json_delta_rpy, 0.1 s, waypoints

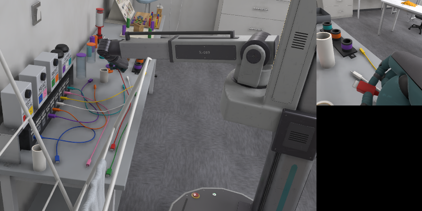R 730 -243 90, 34 -34 -87, -72 -69 -1, 0, tips 18 35 105, 19 59 103, 7 33 70, -8 29 64, -17 31 56. Base. Camera 61 1417 874, 22 -85 -48, -95 -30 10

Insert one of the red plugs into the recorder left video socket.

{"arm": {"position": {"x": 22.6, "y": 46.3, "z": 16.1}, "rotation": {"roll": 0.5, "pitch": -0.6, "yaw": 8.5}, "thumb": {"thumb_x": 2.4, "thumb_y": 20.2, "thumb_z": -13.6}, "index": {"index_x": 4.2, "index_y": -18.5, "index_z": -12.6}, "middle": {"middle_x": 0.0, "middle_y": 0.2, "middle_z": -0.3}, "ring": {"ring_x": -0.2, "ring_y": -0.7, "ring_z": -0.4}, "little": {"little_x": 0.4, "little_y": 0.0, "little_z": 0.6}}}
